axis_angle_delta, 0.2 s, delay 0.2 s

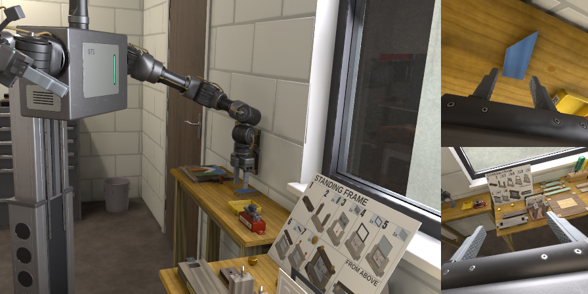R 349 -510 481, 75 44 -50, 54 -84 6, 110. L 535 389 53, 0 0 -100, 71 -70 0, 57. Base. Camera 871 -1220 558, -25 94 -21, 96 27 5

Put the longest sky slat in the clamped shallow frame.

right position: -0.1 0.0 0.0
left position: -0.1 0.1 -0.4; rotation: 0.12 -0.98 -0.16 0.2
base: 0.0 0.0 0.0
